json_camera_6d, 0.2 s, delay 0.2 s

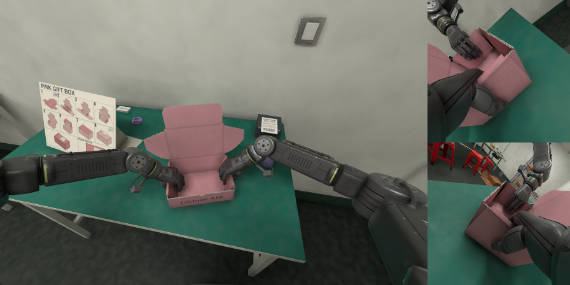R 60 145 641, -11 70 70, -99 1 -16, 15, tips 11 30 105, 21 58 108, 2 59 110, -14 58 105, -25 76 91. L -154 177 639, -6 69 72, -99 4 -12, 19, tips 14 -26 104, 18 -58 105, 4 -58 107, -11 -57 101, -24 -53 92. Base. Camera 602, 0 -70 -71
{"right": {"position": [0.060, 0.145, 0.641], "rotation": [0.122, 0.710, -0.693, -0.987, 0.012, -0.161], "gripper": 0.015, "thumb": [0.011, 0.030, 0.105], "index": [0.021, 0.058, 0.108], "middle": [0.002, 0.059, 0.110], "ring": [-0.014, 0.058, 0.105], "little": [-0.025, 0.076, 0.091]}, "left": {"position": [-0.154, 0.177, 0.639], "rotation": [0.115, 0.725, -0.679, -0.992, 0.043, -0.121], "gripper": 0.019, "thumb": [0.014, -0.026, 0.104], "index": [0.018, -0.058, 0.105], "middle": [0.004, -0.058, 0.107], "ring": [-0.011, -0.057, 0.101], "little": [-0.024, -0.053, 0.092]}, "base": [0.000, 0.000, 0.000]}

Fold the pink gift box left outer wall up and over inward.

{"right": {"position": [0.059, 0.146, 0.643], "rotation": [0.120, 0.710, -0.694, -0.987, 0.011, -0.158], "gripper": 0.001, "thumb": [0.013, 0.050, 0.097], "index": [0.020, 0.052, 0.107], "middle": [0.002, 0.056, 0.109], "ring": [-0.013, 0.051, 0.104], "little": [-0.024, 0.077, 0.091]}, "left": {"position": [-0.155, 0.179, 0.639], "rotation": [0.124, 0.709, -0.694, -0.990, 0.038, -0.139], "gripper": 0.006, "thumb": [0.011, -0.036, 0.105], "index": [0.018, -0.050, 0.105], "middle": [0.003, -0.047, 0.105], "ring": [-0.010, -0.047, 0.100], "little": [-0.023, -0.050, 0.091]}, "base": [0.000, 0.000, 0.000]}
